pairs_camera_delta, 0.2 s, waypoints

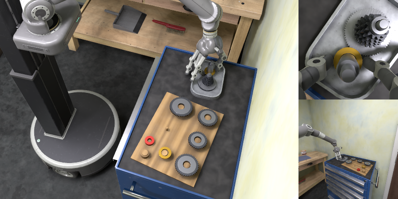R 280 -140 1482, 11 78 62, -95 26 -16, 49, tips 0 -38 176, 30 98 175, 0 34 178, -30 99 175. Base. Camera 1210, 0 -54 -84

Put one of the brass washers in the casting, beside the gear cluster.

position x=+0 y=-1 z=-1 grip=+11 thumb thumb_x=+0 thumb_y=-6 thumb_z=+0 index index_x=+0 index_y=+14 index_z=-9 middle middle_x=+0 middle_y=+7 middle_z=+0 ring ring_x=+0 ring_y=+15 ring_z=-10 | base forward=+0 left=+0 turn_left=+0.0
